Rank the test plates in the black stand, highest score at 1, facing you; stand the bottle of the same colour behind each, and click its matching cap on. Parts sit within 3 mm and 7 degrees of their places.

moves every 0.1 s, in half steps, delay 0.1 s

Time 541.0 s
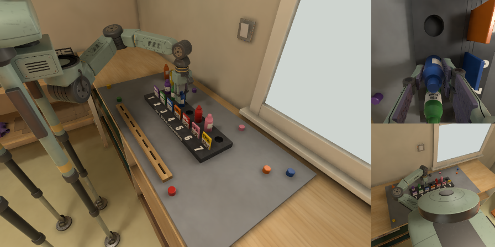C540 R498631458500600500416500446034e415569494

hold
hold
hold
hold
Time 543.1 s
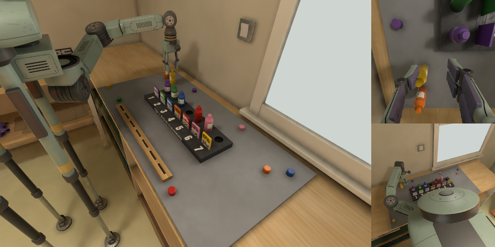C540 R480612516500600500416500446052e394567498

R468502607
R470502606
R470504600
R475508584
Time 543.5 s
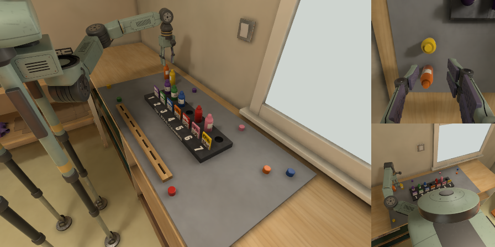C540 R474612538500600499416500446052e395569498

R482514563
R490518545
R495512522
hold
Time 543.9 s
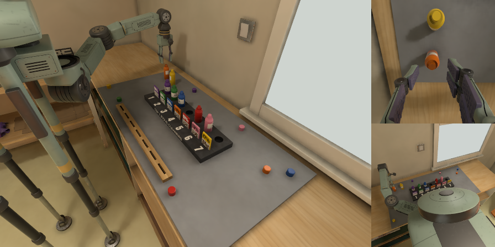C540 R471615548500600500416500446052e397571499

hold
hold
hold
hold
R503524499
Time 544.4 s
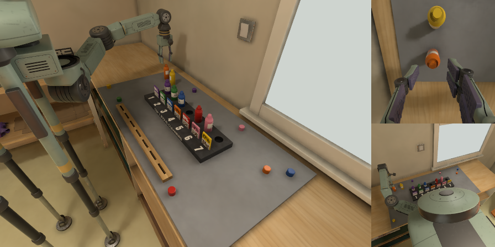C540 R471615548500600500416500446052e397571499

R503548499
R500564500
R500566500
R499556502
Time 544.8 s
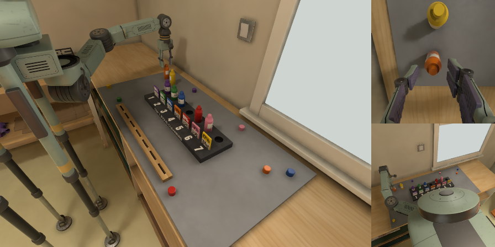C540 R471623548500600500416500446052e396575499

R500544500500500500478
R500524500
hold
R500502500
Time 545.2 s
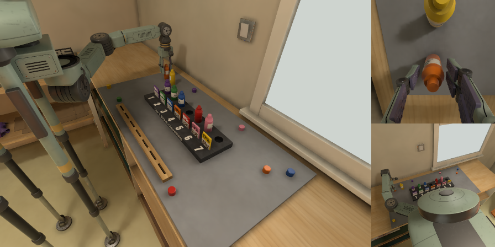C540 R471632548500600500416500446046e395580500

hold
hold
R500492500
R500480500500500500494
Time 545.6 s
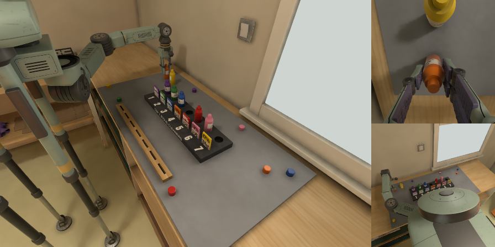C540 R471632548500600500416500446034e394580500

R500464500
R501450496
R503424490
R508400482
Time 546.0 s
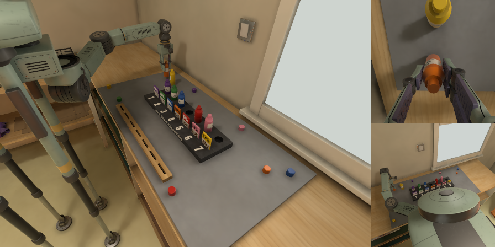C540 R471624548500600500416500446033e395574499

R513398466
R520406445
R527432423
R533460405
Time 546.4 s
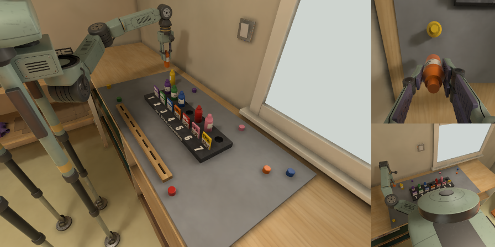C540 R474604539500600501416501446033e397564497

R536484396
R537492392
R538496388
R539496391
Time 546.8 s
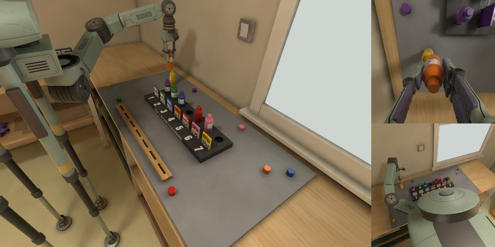C540 R482600517500600501416501446033e397561495

R539498391
R539496391
R537496390
R537496390
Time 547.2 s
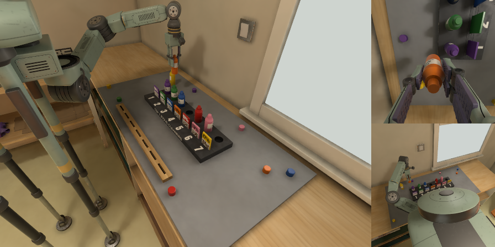C540 R490600494500600501416500446033e403559494

R537496392
R539496391
R540496389
R539496393
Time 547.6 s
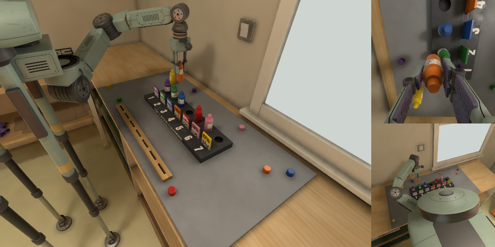C540 R497599472500600501416500446033e413556490

R537504390
R536516396e561508480
R531546409e562536491
R526572433
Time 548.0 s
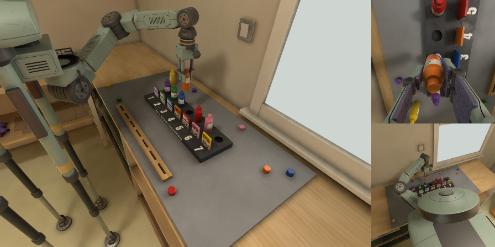C540 R505601449500600501416500446033e426557486

R516590457
R508590475
R503574490
R501554498
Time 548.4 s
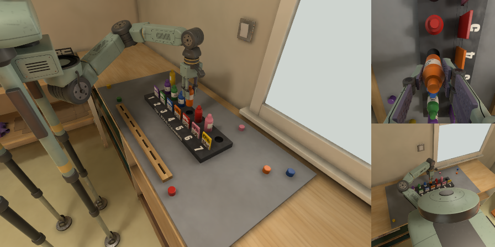C540 R508619441500600500416500446033e431565487

R500526500
R497508501
hold
hold
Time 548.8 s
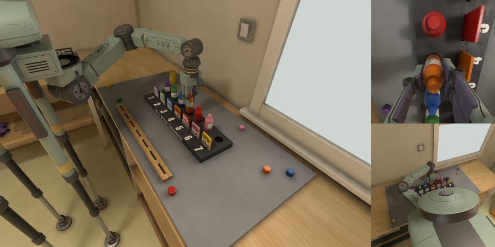C540 R508624441500600500416500446033e430567488

R502502501
R502506501
R500510500
R500512500
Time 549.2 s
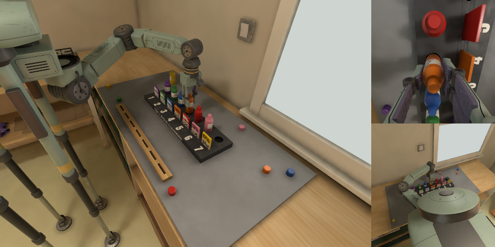C540 R508625441500600500416500446033e431567488

R500518500
R500522500
R500520500
R500516500
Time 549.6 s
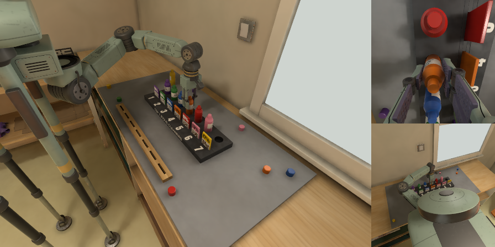C540 R508629441500600500416500446033e431569488

hold
hold
hold
R500500500500500500519
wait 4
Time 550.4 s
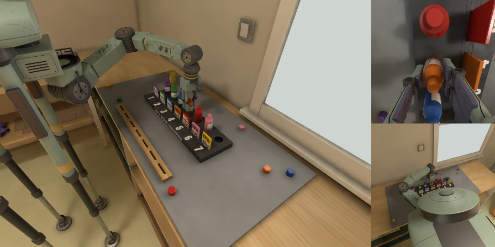C540 R508631441500600500416500446033e431570488

hold
hold
hold
hold
